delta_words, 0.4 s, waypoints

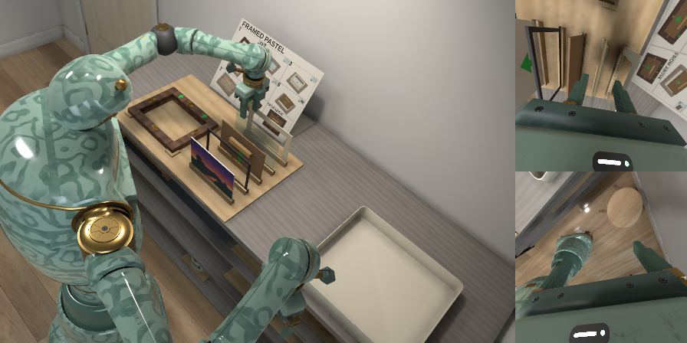R 151 881 373, -1 100 1, 37 1 -93, 110. L 97 961 1071, 1 100 0, 70 -1 71, 45. Base. Camera 1162, 10 76 64, 99 -13 0

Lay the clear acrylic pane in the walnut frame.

R right 0 L right 2 down 46 near 3 tipaway 0 B500500500
